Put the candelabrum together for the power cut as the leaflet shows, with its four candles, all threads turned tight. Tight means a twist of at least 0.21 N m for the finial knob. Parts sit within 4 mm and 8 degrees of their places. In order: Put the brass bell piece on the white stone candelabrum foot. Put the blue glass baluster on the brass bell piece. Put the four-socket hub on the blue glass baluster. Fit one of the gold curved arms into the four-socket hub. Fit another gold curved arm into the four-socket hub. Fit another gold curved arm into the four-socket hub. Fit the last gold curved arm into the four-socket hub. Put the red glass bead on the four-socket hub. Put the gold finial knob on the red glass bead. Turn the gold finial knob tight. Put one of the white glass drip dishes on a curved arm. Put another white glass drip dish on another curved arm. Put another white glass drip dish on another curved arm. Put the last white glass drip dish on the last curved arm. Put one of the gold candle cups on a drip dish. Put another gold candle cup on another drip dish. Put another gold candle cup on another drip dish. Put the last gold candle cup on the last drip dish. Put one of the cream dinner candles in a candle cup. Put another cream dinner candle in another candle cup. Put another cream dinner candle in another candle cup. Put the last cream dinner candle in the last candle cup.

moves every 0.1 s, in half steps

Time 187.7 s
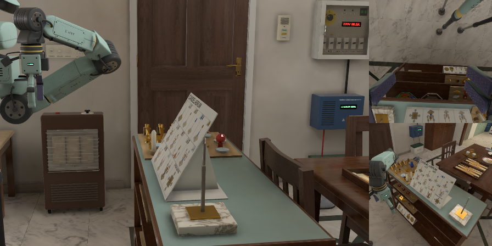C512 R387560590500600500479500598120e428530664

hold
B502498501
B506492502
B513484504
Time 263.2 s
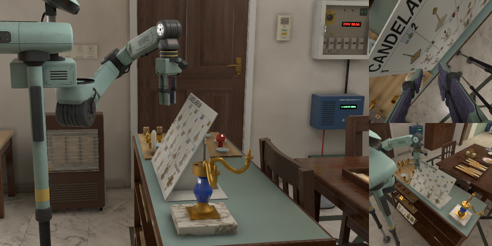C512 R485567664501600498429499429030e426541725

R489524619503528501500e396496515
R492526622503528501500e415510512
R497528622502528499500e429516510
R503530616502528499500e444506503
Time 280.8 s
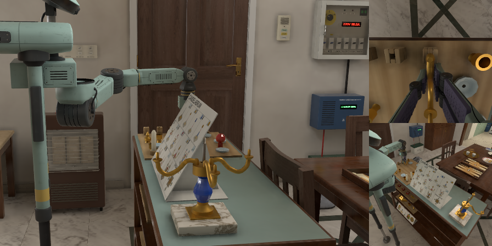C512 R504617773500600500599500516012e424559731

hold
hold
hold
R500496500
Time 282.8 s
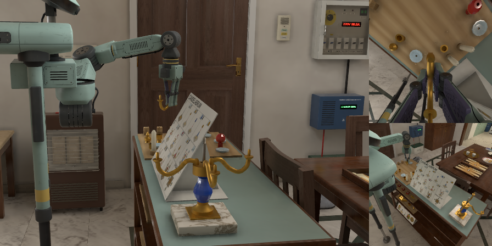C512 R485575707500600501577500436011e400537726

R476462387496558502500
R481464387499560503500
R487466386499560503500
R491468382496562502500
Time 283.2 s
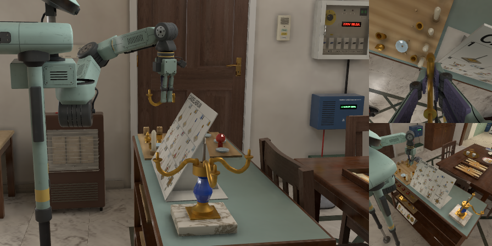C512 R481568682499600501542501409011e405534725

R498476381496562502500e582500496
R505482382498560501500e600504491
R514488382498560501500
R519492379498564501500
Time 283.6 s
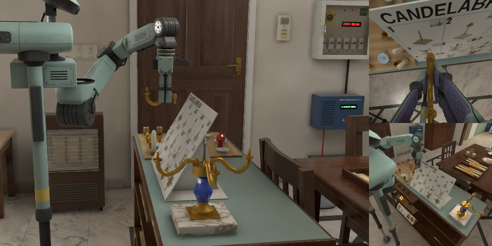C512 R483564656499600501496501400011e426533721

R524496384498560501500
R525498383498560501500
R527500382498558501500
R527500382497556499500
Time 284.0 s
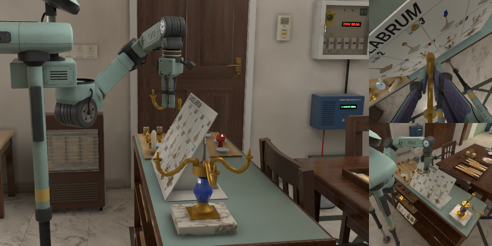C512 R488564630498600502453501412011e449529709

R525498383497556499500
R521496383498554501500
R518498382499550498500e581500405
R519498379499550498500e591526395
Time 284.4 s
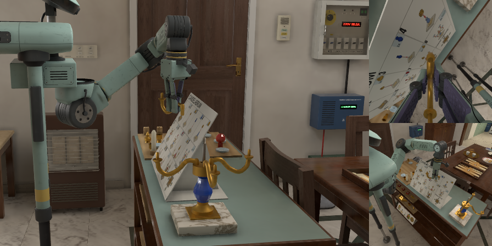C512 R492563604499600503422501437011e468528689

R520502377497548499500e585532387
R523508382498542501500e560518391
R526514385499538498500e545512391
R532522387499536498500
